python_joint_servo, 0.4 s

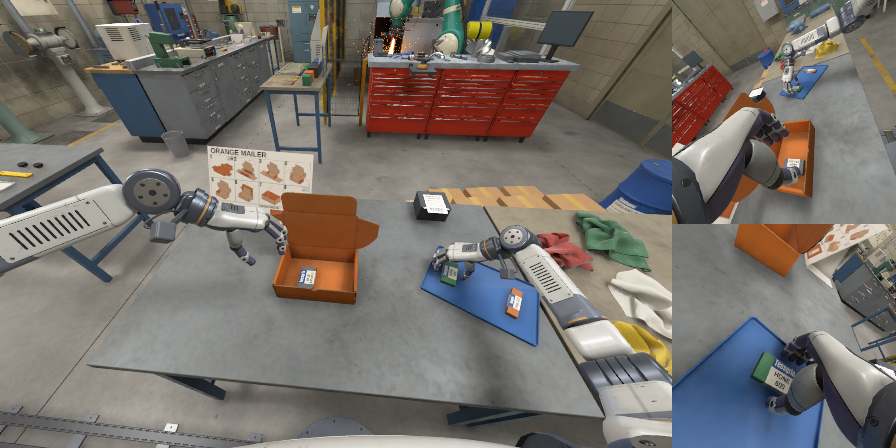R joints 21 47 -14 74 82 -74 -68, 530 -400 821, 0 0 -100, 49 87 0, 67, tips 15 6 125, 21 87 126, 4 88 125, -12 88 121, -27 88 109. L joints 84 64 -83 119 113 -52 -21, 436 136 1071, -12 -19 -97, -34 93 -14, 50, tips 15 -14 124, 21 -80 126, 4 -79 125, -12 -80 121, -28 -82 110. Torso joints 745. Base. Head -2 45. Camera 132 -4 1459, 71 -3 -70, -4 -100 0
right.servo_j([0.367, 0.818, -0.252, 1.285, 1.439, -1.285, -1.188])
right.gripper.move(0.067)
right.move_thumb(0.015, 0.006, 0.125)
right.move_index(0.021, 0.087, 0.126)
right.move_middle(0.004, 0.088, 0.125)
right.move_ring(-0.012, 0.088, 0.121)
right.move_little(-0.027, 0.088, 0.109)
left.servo_j([1.466, 1.123, -1.453, 2.071, 1.973, -0.911, -0.368])
left.gripper.move(0.050)
left.move_thumb(0.015, -0.014, 0.124)
left.move_index(0.021, -0.080, 0.126)
left.move_middle(0.004, -0.079, 0.125)
left.move_ring(-0.012, -0.080, 0.121)
left.move_little(-0.028, -0.082, 0.110)
torso.move(0.745)
base.move(0.000, 0.000, 0.000)
head.move(-0.043, 0.782)

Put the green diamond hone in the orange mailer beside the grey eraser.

right.servo_j([0.367, 0.818, -0.252, 1.285, 1.438, -1.284, -1.189])
right.gripper.move(0.058)
right.move_thumb(0.015, 0.010, 0.125)
right.move_index(0.021, 0.083, 0.126)
right.move_middle(0.004, 0.083, 0.125)
right.move_ring(-0.012, 0.083, 0.121)
right.move_little(-0.027, 0.086, 0.109)
left.move_thumb(0.015, -0.014, 0.125)
left.move_index(0.022, -0.080, 0.125)
